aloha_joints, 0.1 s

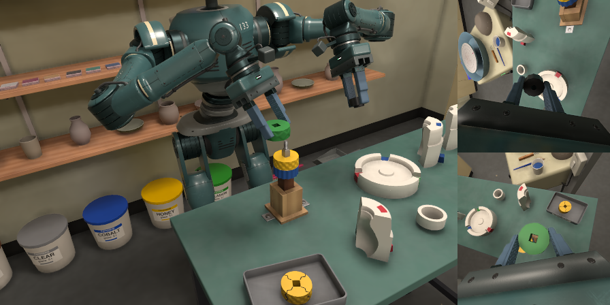R joints 79 31 -60 104 -115 89 36, 536 -75 261, 49 26 -83, 47 -88 0, 59. L joints 92 47 -75 113 -109 88 146, 510 168 255, 51 -7 -86, -85 12 -51, 37. Torso joints 450. Base. Camera 1102 -405 580, -81 31 -50, 40 91 -8
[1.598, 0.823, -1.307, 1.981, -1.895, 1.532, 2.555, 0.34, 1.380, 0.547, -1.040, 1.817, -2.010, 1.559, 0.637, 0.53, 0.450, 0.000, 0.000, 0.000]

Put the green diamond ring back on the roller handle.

[1.598, 0.822, -1.307, 1.981, -1.895, 1.533, 2.556, 0.28, 1.355, 0.498, -1.075, 1.870, -2.050, 1.557, 0.708, 0.49, 0.450, 0.000, 0.000, 0.000]
